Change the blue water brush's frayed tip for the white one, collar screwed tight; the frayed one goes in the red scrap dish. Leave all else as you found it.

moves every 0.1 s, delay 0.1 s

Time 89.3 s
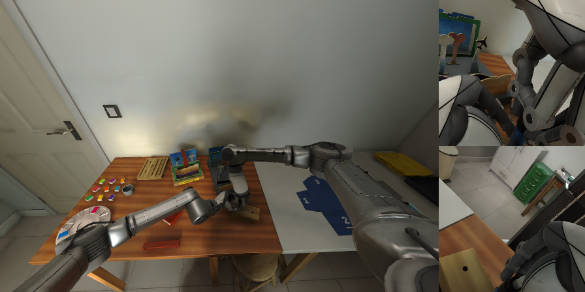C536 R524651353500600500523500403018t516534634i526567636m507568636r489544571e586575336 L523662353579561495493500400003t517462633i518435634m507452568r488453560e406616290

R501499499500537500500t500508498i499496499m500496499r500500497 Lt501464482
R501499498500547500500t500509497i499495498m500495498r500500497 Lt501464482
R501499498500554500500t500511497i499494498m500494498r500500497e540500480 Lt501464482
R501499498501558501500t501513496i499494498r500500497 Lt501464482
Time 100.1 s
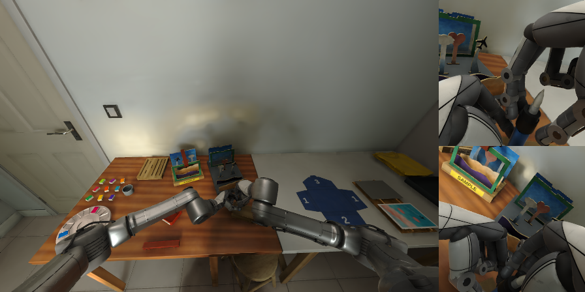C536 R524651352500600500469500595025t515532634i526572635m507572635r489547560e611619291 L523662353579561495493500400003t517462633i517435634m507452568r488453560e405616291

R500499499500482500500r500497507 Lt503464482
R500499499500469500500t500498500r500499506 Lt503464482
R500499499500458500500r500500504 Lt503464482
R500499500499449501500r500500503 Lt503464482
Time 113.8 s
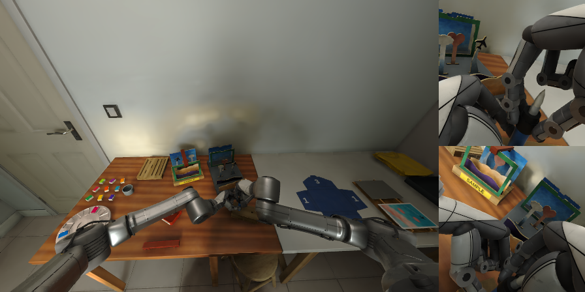C536 R524651353499600500464500593013t516537634i527566635m507566634r489545561e614614293 L523662353579562494493500400003t517462633i518435634m507452568r488453560e405616291

Rt502524490 Lt500464482
Rt502524490 Lt500465482
Rt501521492i497489496m499491496 Lt500465482
Rt500509498i499495499m500496499 Lt501465482
R498498499t500499500i500501500m501500500 Lt501465482
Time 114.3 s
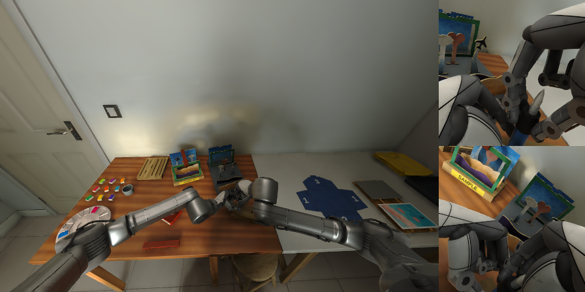C536 R524651353500600500468500595013t516537634i527566635m507566634r489547560e613615293 L523662353579561494493500400003t517462633i518434634m507452568r488453560e405615291

R498498499500494500500m500501500 Lt501465482
R499499499500486500500i500501500 Lt501465482
R500500499500474500500t500500499i500501500m500501500 Lt501465482
R500500499500464500500t500502500i498498500m500499500r500497508 Lt501465482
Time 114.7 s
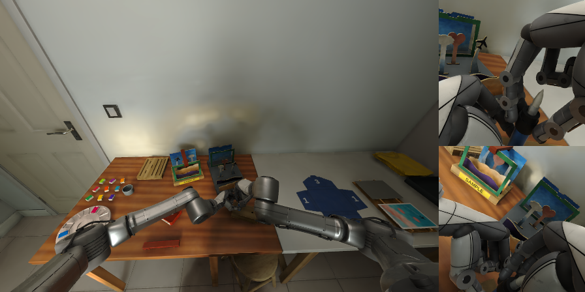C536 R524651353500600500459500591017t516535634i527568635m507568635r489547560e615613294 L523662353579561494493500400003t517462633i518435634m507452568r488453560e405616291

R501499499500465500500t501514496i497492498m500494498r500497509 Lt501464482
R500498499500473501500t503526491i497487496m499488495r500498505 Lt501464482
R499498499500484501500t503531487i497484494m499486494r500501497 Lt501464482
R499498499500494501500t503528488m499487494r500500497 Lt501464482
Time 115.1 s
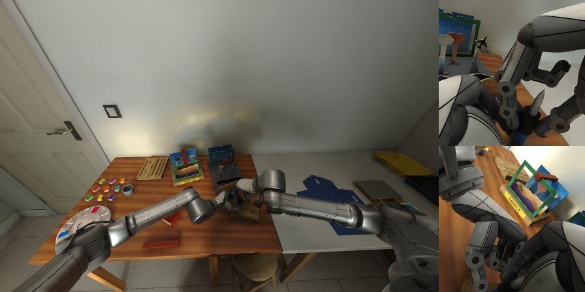C536 R524651353501600500423500564014t516537634i526567636m507566635r489544568e623599298 L523662353579561495493500400003t517462633i518435634m507452568r488453560e405616290

R500498499500504500500t501521492i498487496m500490496r500500497 Lt501464482
R500499498500512500500t502524491i498485495m500489496r500501497 Lt501464482
R499499498500516500500t502527489i497484494m500488495r500501497 Lt501464482
R499499498500517500500t502528488i497483494m500487494r500501497e492517495 Lt501464482
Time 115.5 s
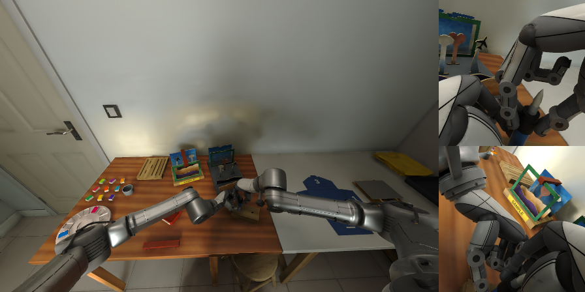C536 R524651353500600500427500568012t516538634i526567636m506566635r489545563e622602296 L523662353579561495493500400003t517462633i518435634m507452568r488453560e405616290

R499498499500517500500t502528488i497484494r500501498 Lt501464482
R499499499500517500500t502527488m500488494 Lt501465482
R499499498500517500500t501526489i497485494 Lt501465482
R499499498500517499500t501526490i497486495 Lt501465482
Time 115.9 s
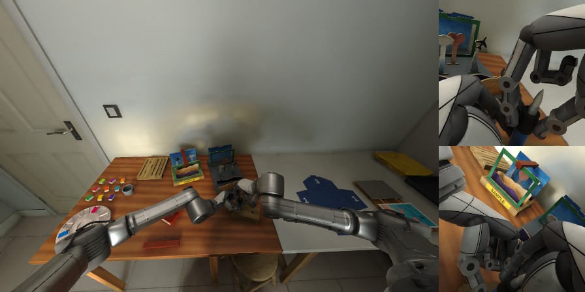C536 R524651353499600500443500582012t516537634i527566635m507566635r489546560e620607295 L523661353579561494493500400003t517462633i518435634m507452568r488453560e405616291

R498499499501517499500t501526490 Lt501465482
R498499499501517499500t501525490i496487495m499489495 Lt501465482
R499499499500512500500t501525490i496488496 Lt501465483
R499499499500506500500t501524490m499489495 Lt501465483
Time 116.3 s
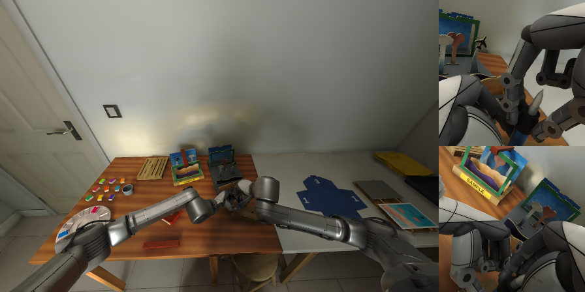C536 R524651352500600500466500594013t516537634i527566635m507566635r489546560e613615293 L523662353579561494493500400003t517462633i519434634m507452568r488453560e405615291

Rt501525490 Lt501465483
Rt501525490 Lt501465483
Rt501522491i498490496m500489495 Lt501470486i505534482
R500498499t500509497i499496498m500495498 Lt500487496i502515495
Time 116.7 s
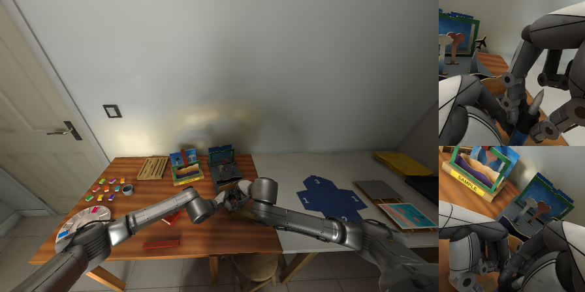C536 R524651353499600500468500595013t516537634i526565635m507567635r489546560e613616293 L523662353579561494493500400003t517462633i518434634m507452568r488453560e405615291

Rt500499500i500501500m499500500 Lt500501500i500499500
R499497499m500501500
R499496499i500501500m500501500
R499491499t500500499i500501500 Lt500501500i500500499
